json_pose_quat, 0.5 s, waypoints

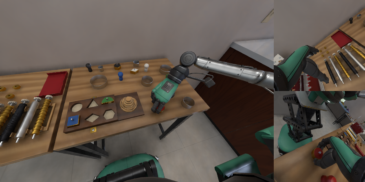R 344 -206 23, 0 0 -100, -50 86 0, 40, tips 15 21 124, 24 75 125, 6 75 125, -10 40 63, -21 39 57. L 417 473 228, 0 0 -100, -100 0 0, 96, tips 15 12 123, 21 -106 124, 4 -106 125, -13 -107 122, -28 -104 102. Base. Camera 171 -23 396, 60 -21 -77, -26 -96 6
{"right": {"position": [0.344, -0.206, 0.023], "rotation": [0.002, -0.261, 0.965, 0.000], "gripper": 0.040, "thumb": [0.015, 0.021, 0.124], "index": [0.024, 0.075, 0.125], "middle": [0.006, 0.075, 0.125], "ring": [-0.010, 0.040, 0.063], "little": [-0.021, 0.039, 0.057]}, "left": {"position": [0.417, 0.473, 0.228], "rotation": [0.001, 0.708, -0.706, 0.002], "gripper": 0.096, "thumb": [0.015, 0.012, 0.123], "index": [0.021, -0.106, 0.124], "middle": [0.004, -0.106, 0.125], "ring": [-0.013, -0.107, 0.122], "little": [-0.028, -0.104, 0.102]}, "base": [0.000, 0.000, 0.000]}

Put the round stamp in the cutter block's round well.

{"right": {"position": [0.346, -0.197, 0.053], "rotation": [0.002, -0.248, 0.969, 0.000], "gripper": 0.025, "thumb": [0.016, 0.033, 0.122], "index": [0.023, 0.067, 0.124], "middle": [0.006, 0.068, 0.124], "ring": [-0.010, 0.040, 0.059], "little": [-0.021, 0.040, 0.054]}}
